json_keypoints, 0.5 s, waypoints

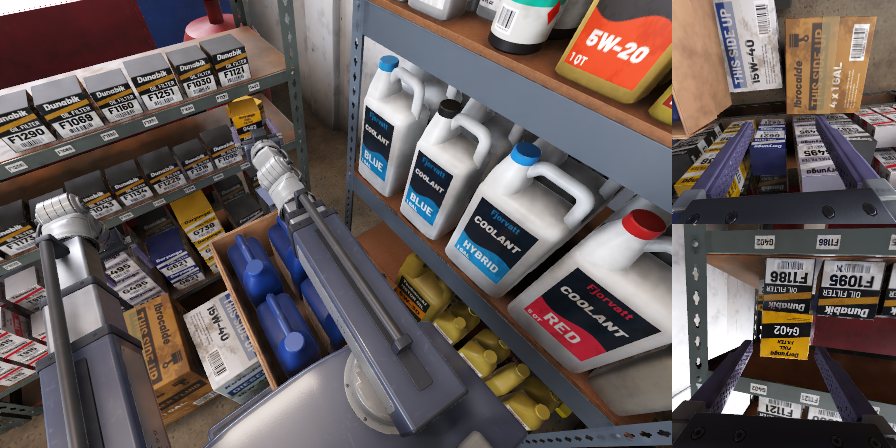R 702 -251 839, 97 -19 -17, 20 98 0, 80. L 611 170 641, 0 0 -100, 0 100 0, 80. Camera 21 -42 1332, 49 -34 -80, -57 -82 0
{"right": {"points": [585.6, -228.3, 859.3, 691.9, -300.4, 839.1, 711.4, -202.3, 839.2]}, "left": {"points": [610.6, 170.1, 761.1, 610.6, 220.2, 641.1, 610.6, 120.2, 641.1]}}

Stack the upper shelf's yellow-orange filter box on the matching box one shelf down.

{"right": {"points": [585.2, -228.4, 839.5, 691.7, -300.6, 821.2, 711.2, -202.6, 821.3]}, "left": {"points": [610.9, 170.1, 739.1, 610.8, 220.2, 619.1, 610.8, 120.2, 619.1]}}
